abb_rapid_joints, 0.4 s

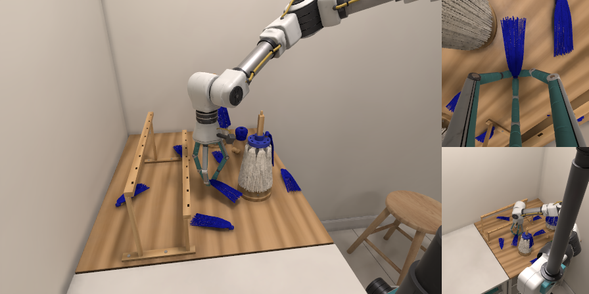R joints 58 57 -87 82 77 -64 28, 549 -450 42, 0 3 -100, 100 -2 0, 9, tips 0 -12 199, 10 5 199, -8 5 199. Torso joints 531. Base. Camera 761 143 518, -34 -80 -49, -92 38 1
MoveAbsJ [58.3,57.5,-86.8,81.7,76.9,-63.9,27.5], vmax, fine, tool0;
g_MoveTo 9.3;
Set_thumb [0.0,-11.7,198.9];
Set_index [10.2,5.4,199.3];
Set_middle [-8.3,5.3,198.5];
Set_torso [530.6];
Set_base [0.0,0.0,0.0];

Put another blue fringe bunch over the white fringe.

MoveAbsJ [60.0,62.6,-90.9,112.2,47.2,-73.4,59.4], vmax, fine, tool0;
g_MoveTo 0.0;
Set_thumb [0.0,-5.5,197.0];
Set_index [1.7,-1.0,196.0];
Set_middle [-2.2,1.4,196.6];
Set_base [0.0,-0.2,0.0];
